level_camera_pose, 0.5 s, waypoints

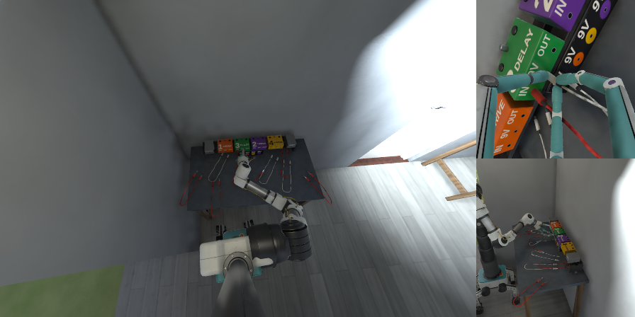R 36 1084 621, 2 64 77, -1 77 -64, 11, tips 0 -18 199, 7 4 196, -8 7 197. Base. Camera 1188, 0 88 47, 100 0 0
R509771405502564577499577436011t500500500i500500500m500500500 B500500500

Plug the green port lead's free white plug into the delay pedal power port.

R509769409502564577499577436000i489496496m510496497
